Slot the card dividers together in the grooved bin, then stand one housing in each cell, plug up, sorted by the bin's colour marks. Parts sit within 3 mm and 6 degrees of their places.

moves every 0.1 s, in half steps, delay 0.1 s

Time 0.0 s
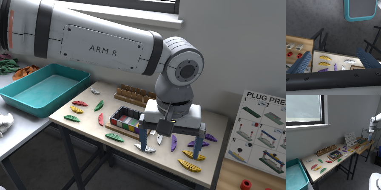C535 R513598330500600500402500522110e426516307

hold
R500494500
R500480500e500482500
R500464500e500464500
R500458500e500454500
R500466500e501460502
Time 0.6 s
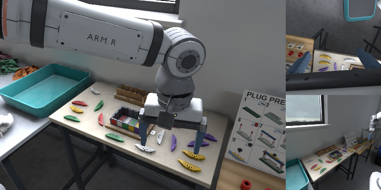C535 R513593330500600500402500522110e426512307

R500480500e501476502
hold
hold
hold
hold
B501500500
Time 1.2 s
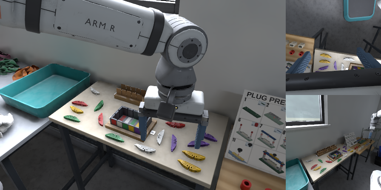C535 R513589330500600500402500522110e426507307

B506500498
B515500496
B525500492
B534500488
B541499483
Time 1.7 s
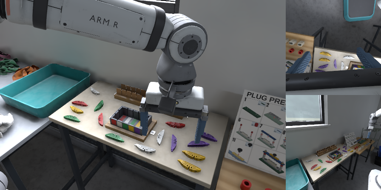C535 R515589335500600500402500522110e427507312

B547499480
B550499479
B552499478
B551498478
B549498478
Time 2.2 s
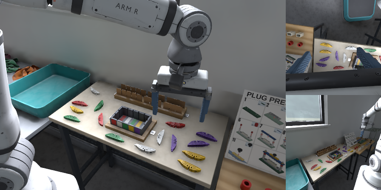C535 R522589354500600500403500526110e434507334

B544498480
B537498484
B528498488
B518497494
B508497499
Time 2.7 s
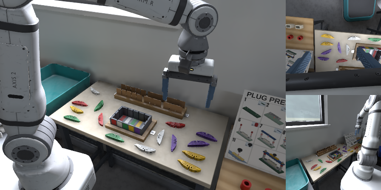C535 R529589368500600500405500531110e440507353

hold
hold
hold
hold
hold
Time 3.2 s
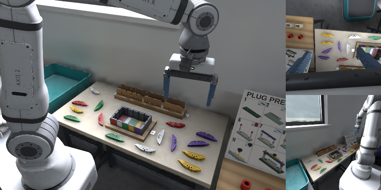C535 R530589369500600500405500532110e441507355

hold
hold
R493512522500492500460 B500500500
R482526547500482500460
R470542579500472500460
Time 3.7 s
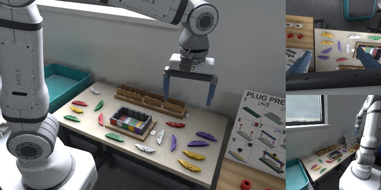C535 R530590371500600500405500530109e441507356

R466550598500466500460
R461556608500462500460
R459560612500460500460
R458560613502458499460
R459560612503458500460
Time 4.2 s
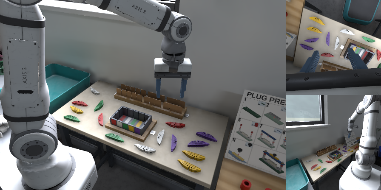C535 R520603395500600499400500500063e441508361

R459560612501460502466
R460560613501460502500
R460560613502460499500
R459558612502460499500
R459558612501458502500
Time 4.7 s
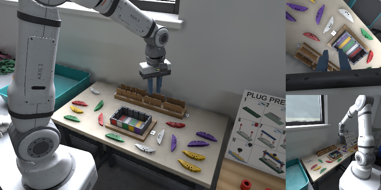C535 R509618423500600499407500464020e447511373

R459560615501458502500
R459560615503460500500
R459560612502460499500
R459560612502460499500
R460560613501460502500
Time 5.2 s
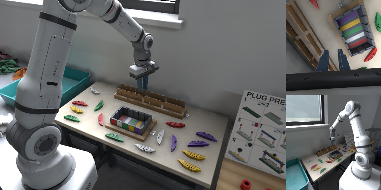C535 R497634452500600499426500433020e452519393

R462558609501462502500
R464556597501464502500
R473550570502474499500
R485540544502484499500
R496522520
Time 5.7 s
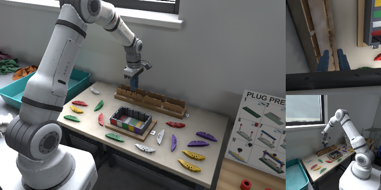C535 R488647475500600499449499414020e453532412

hold
hold
hold
hold
R499522496
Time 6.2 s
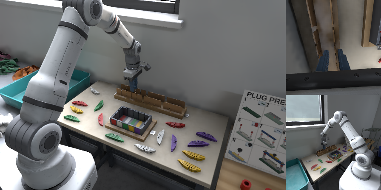C535 R487651479500600500453500412020e453534415

R498542491
R496550493
R499540498
R499524498
hold
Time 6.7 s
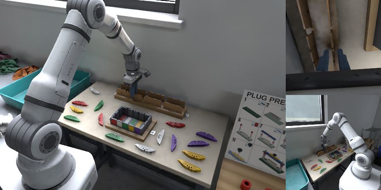C535 R486660478500600500452500412020e455537418

hold
R500500500501500502480
hold
hold
R500498500
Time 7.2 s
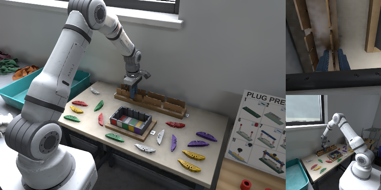C535 R486661478500600500452500412018e455538418

hold
hold
hold
hold
R500476500
R499452496
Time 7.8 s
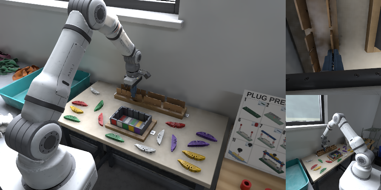C535 R486661478500600500452500412002e455538418

R500434479
R501434455500500500500
R504446425
R505462401
R504474385
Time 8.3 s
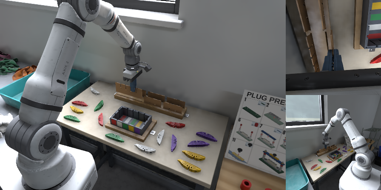C535 R487647470500600501453500412002e452528408

R503480381
R505482380
R504486383
R504494391
R503504405
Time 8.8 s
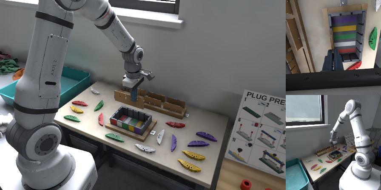C535 R489642440499600501453501412002e449516388

R503520436
R502530469
R501524492
R500510497
hold
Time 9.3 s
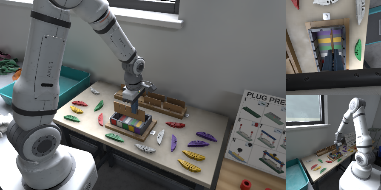C535 R489646426499600500453500412002e450514383

hold
R501508502
R501516502500498500500
R501522502
R500526500
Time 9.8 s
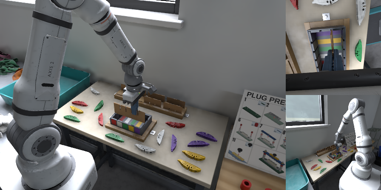C535 R489648425500600500453500412002e451515384

R500534500
R500542500500500500500
R501542502
R500540500
R500532500
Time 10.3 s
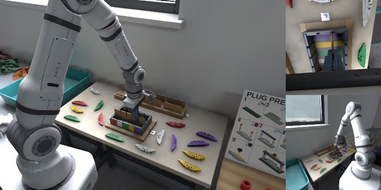C535 R490657425499600500453500412002e456519389

R500522500
R500510500
R500504500
hold
hold
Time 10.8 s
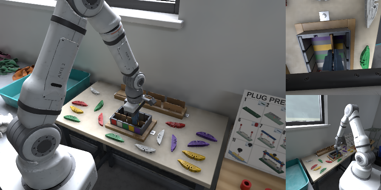C535 R489662425499600500453500412002e459521392

R500504500499500498513
hold
hold
hold
hold
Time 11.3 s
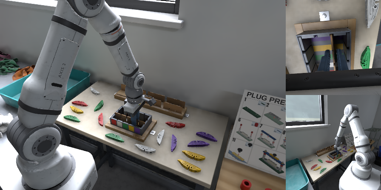C535 R489662425500600500453500412015e459522393

hold
R500474500
R500444500
R501412507
R501398520500500500505
R503408553
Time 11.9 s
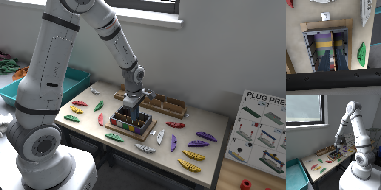C535 R489652426500600500453500412015e453517387

R505434588
R506470614
R506498624
R508512625
R508516625
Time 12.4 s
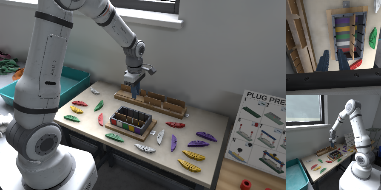C535 R490638448500600499453499412020e449518392

R508518625
R508520623
R507528613
R506538595
R502544564
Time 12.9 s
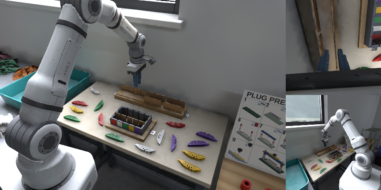C535 R492643480500600499453499412020e454532413

R502542533
R501526510
hold
hold
hold
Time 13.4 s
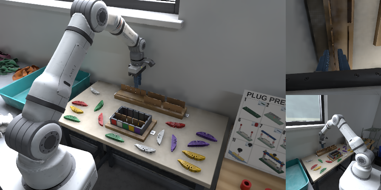C535 R492651489500600499453499412020e456540420

R502522499
R502542499502502499500
R502550499
R500540500
R500524500
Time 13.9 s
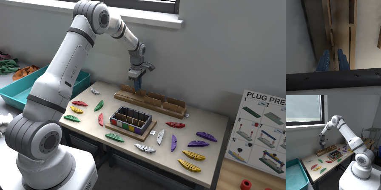C535 R492658489500600500453500412020e457543422

R500508500
hold
R499498498500500500480
hold
R500500500
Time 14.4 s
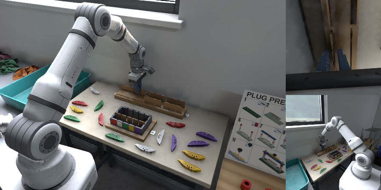C535 R492661489500600500453500412020e458545423

hold
hold
hold
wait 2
R500472500
R499442496
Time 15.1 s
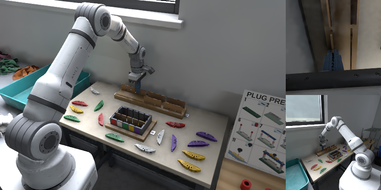C535 R492661489500600500453500412002e458545423

R499412477
R499404450
R501422415
R500452384
R499472367
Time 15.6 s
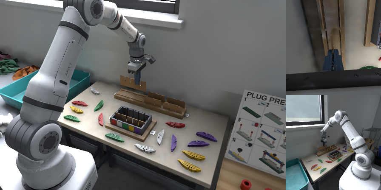C535 R492642479501600501453501412002e454531411

R499480364
R499484367
R500492371
R500510387
R500532408
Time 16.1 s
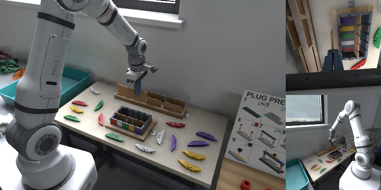C535 R493637445500600501452501412002e450516389

R501546443
R502548475
R500530494
R499512498
hold
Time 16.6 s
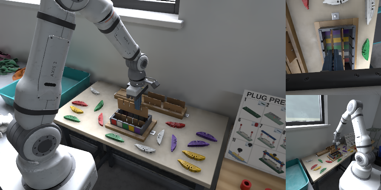C535 R493646432500600500453500412002e452516387

hold
R503508503500498500500
R501516504498498501500
R500522503
R500526500
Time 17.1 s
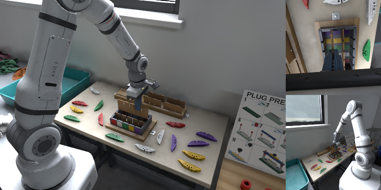C535 R493648432500600500453500412002e453517388

R502532499
R500540500
R500542500
R500540500
R500532500
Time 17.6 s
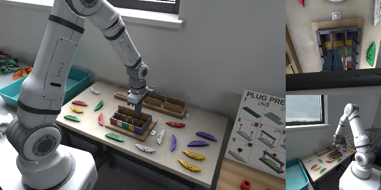C535 R493657432500600499453499412002e458521393

R500524500
R500512500
hold
hold
R500504500500500500513
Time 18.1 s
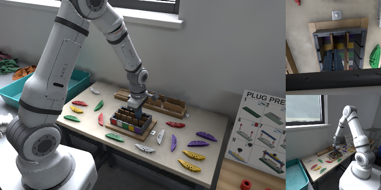C535 R493661432500600499453500412002e460524396

hold
hold
hold
R500498500
hold
hold
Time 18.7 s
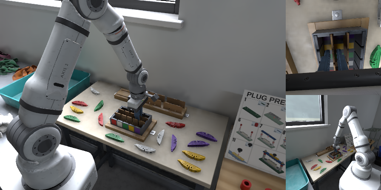C535 R493662432500600499453500412015e460524396

R500476500
R500450500
R502418506
R507404515500500500505
R525418544
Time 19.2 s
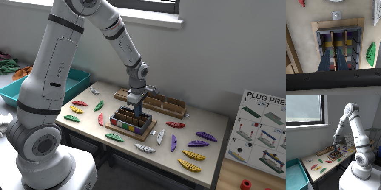C535 R493653433500600500453500412015e456519391

R543450574
R555492595
R556520599
R551536593
R548538583
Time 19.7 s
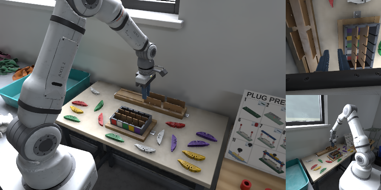C535 R502642449500600499453499412020e458523397

R535538559
R520532536
R507518515
hold
hold
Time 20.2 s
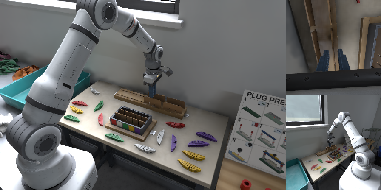C535 R511651465500600499453499412020e465534408

hold
hold
R500522500
R500542500
R500550500
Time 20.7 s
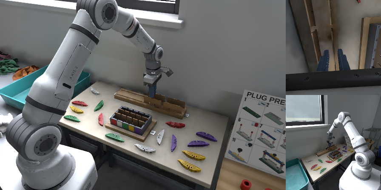C535 R511652465500600500453500412020e466535409

R500542500
R500524500502502499500
hold
hold
R499498498500500500480
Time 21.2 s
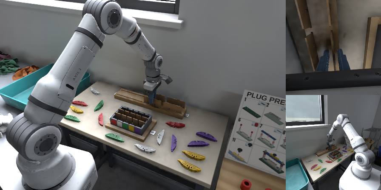C535 R511661465500600500453500412020e468539411

hold
R500500500
hold
hold
hold
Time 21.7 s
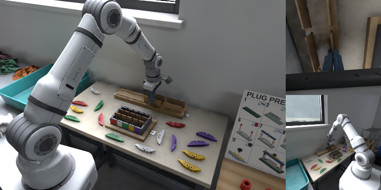C535 R511661465500600500453500412002e468539411

R500474500
R499444498
R493408495500506500500
R485392489500518500500
R468406475500538500500
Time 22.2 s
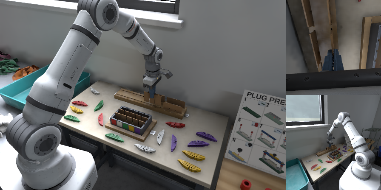C535 R510651465500600500451500413002e465534408

R452438465501558502500
R444470459501568502500
R441492459498570501500
R441502459498570501500
R442504460500570500500
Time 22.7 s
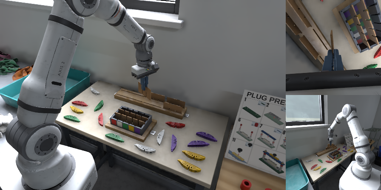C535 R499636456500600500416500446002e454521396

R442502457500570500500
R442502457501570502500
R442502460501570502500
R442504460498568501500
R446510462498564501500
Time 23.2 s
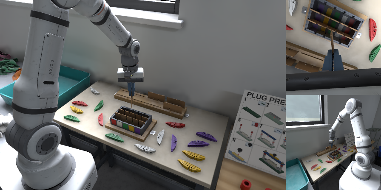C535 R484637445501600501400500506002e445515388

R453520467500558500500
R469532476501540502500
R484538487501520502500
R495528497498508501500
hold
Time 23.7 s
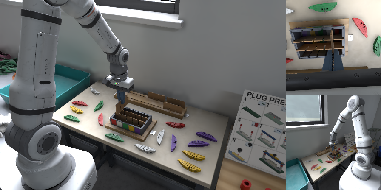C535 R474643438500600500411500546002e442513386

R499500498500500500500
hold
hold
R503508503
R504516502498500501500
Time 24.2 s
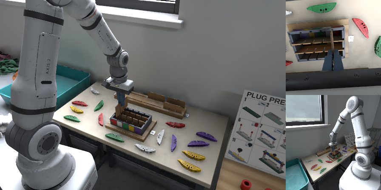C535 R474645438500600500412500547002e443514387

R504524502
R501528502
R500534500
R500542500
R500550500
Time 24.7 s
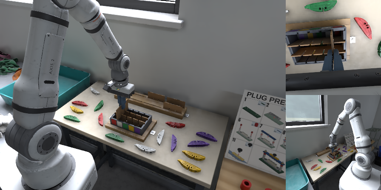C535 R474650438499600499412500547002e446516392

R500550500
R500542500
R500530500
R500518500
hold
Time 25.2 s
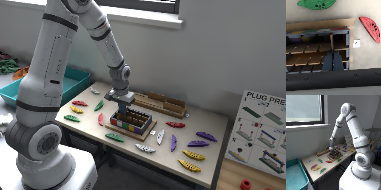C535 R474661438499600499412500547002e450521399

hold
R500504500498500501513
hold
hold
hold
R500502500500500500500
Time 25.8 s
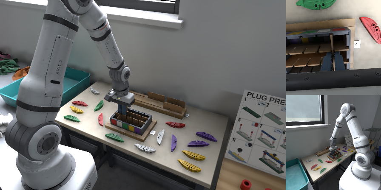C535 R474662438499600500412500547011e450522399

hold
hold
hold
R500474500
R501450502500498500500
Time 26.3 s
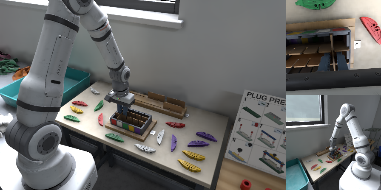C535 R474662438499600500412500547015e451522399

R509432508500490500500
R520432517500478500505
R539452533500462500500
R553476544500446500500
R561494553500436500500
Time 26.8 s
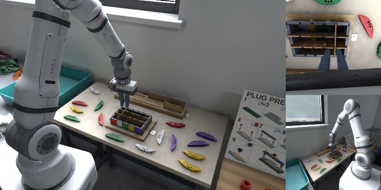C535 R477649441500600500407500537015e447517392

R564500556500434500500
R563502554500434500500
R564502553502432499500
R563502554502432499500
R563502554502432499500
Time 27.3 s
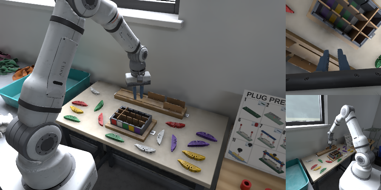C535 R494647456499600500403499475020e455524401

R564502556500432497500
R564502553500434497500
R560504551500436500500
R556506547500442500500
R541514536502458499500
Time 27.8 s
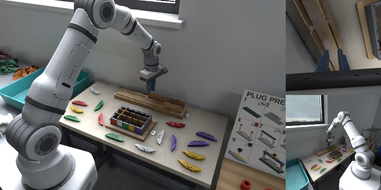C535 R510648470500600500434499425020e464535410

R524518522502474499500
R511512509502486499500
hold
hold
hold
